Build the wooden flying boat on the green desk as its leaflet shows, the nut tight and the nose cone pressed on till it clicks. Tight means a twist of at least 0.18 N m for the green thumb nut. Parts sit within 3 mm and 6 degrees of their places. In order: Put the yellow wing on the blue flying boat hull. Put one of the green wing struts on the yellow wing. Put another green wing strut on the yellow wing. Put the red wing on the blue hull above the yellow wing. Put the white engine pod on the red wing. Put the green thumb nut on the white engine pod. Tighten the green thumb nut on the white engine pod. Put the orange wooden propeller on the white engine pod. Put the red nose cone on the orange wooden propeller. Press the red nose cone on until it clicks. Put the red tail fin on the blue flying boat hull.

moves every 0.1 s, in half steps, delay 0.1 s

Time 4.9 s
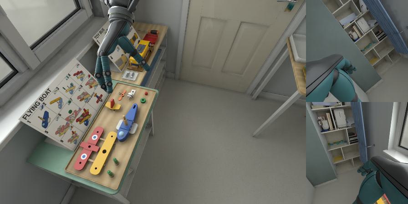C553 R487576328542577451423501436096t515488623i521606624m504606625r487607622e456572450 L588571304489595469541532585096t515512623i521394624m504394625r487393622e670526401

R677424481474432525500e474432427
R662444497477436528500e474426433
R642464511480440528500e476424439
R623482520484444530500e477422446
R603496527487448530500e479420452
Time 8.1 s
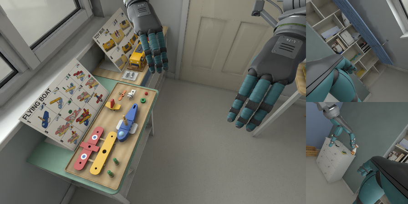C553 R497575346515594471519468407096t515488623i521606624m504606625r487607622e426514448 L539572302482595473561532573096t515512623i521394624m504394625r487393622e643526376

L501500502498500501500 B504487415
B506487415
B506488416
B506489420
B506490425
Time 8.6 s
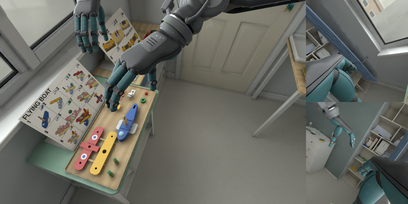C553 R455575367506594468492468406096t515488623i521606624m504606625r487607622e417514486 L482571313474594479579533552096t515512623i521394624m504394625r487393622e603526353

B506491433
B505492441
B505494451
B504496461
B503497472
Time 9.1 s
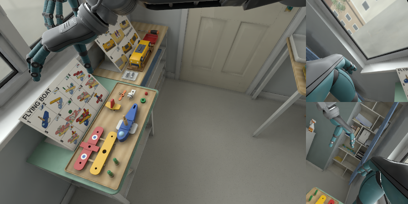C553 R427575390499594467471468410096t515488623i521606624m504606625r487607622e416514515 L441572332470594486589533533096t515512623i521394624m504394625r487393622e568526344

B501499485
hold
hold
hold
L498500501
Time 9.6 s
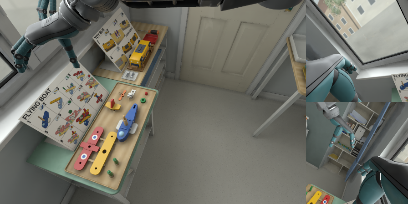C553 R421575396497594467466468411096t515488623i521606624m504606625r487607622e417514521 L433571337469594487590533528096t515512623i521394624m504394625r487393622e560526342

hold
hold
hold
R500504500 L500504500
R500510500e500510500 L500510500e500510500
R500518500e500518500 L500518500e500518500
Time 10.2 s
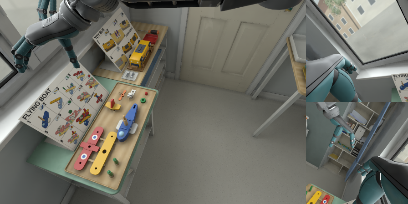C553 R421575396497594467466468411096t515488623i521606624m504606625r487607622e417514521 L433572337469594487590533528096t515512623i521394624m504394625r487393622e560526343

R500524500e500524500 L500524500e500526500
R500528500e500530500 L500528500e500530500
R500536500e500538500 L500538500e500538500
R500544500e500544500 L500544500e500542500
R500550500e500548500 L500550500e500546500
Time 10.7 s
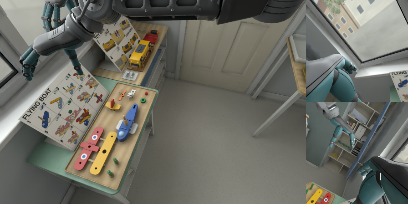C553 R421583396497594467466468411096t515488623i521606624m504606625r487607622e417521521 L433579337469594487590533528096t515512623i521394624m504394625r487393622e560533343

R500556500e500554500 L500554500e500548500
R501558502e500554500 L500556500e500552500
R500552500e500552500 L500552500e500550500
R500548500e500548500 L500550500e500550500
R500548500e500550500 L500550500e500550500
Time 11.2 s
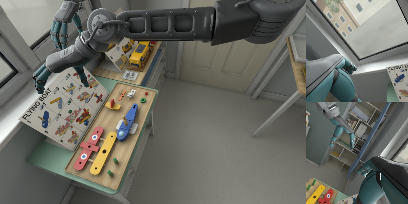C553 R421596396497594467466468411096t515488623i521606624m504606625r487607622e417534521 L433593337469594487590533528096t515512623i521394624m504394625r487393622e560545343

R500548500e500550500 L501548502e500550500
R500550500e500552500 L500550500e500550500
R500550500e500550500 L500550500e500550500
R500552500e500550500 L500550500e500550500
R500550500e500548500 L500550500e500550500
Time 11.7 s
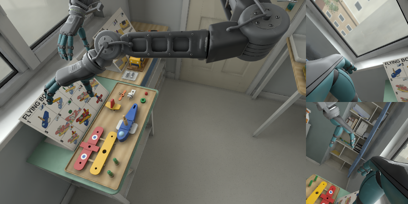C553 R421609396497594467466468411096t515488623i521606624m504606625r487607622e417546521 L433605337469594487590533528096t515512623i521394624m504394625r487393622e560557343

R500550500e500550500 L500550500e500550500
R500546500e500548500 L500548500e500548500
R500548500e500548500 L500548500e500548500
R500546500e500546500 L500544500e500548500
R500548500e500548500 L500548500e500548500
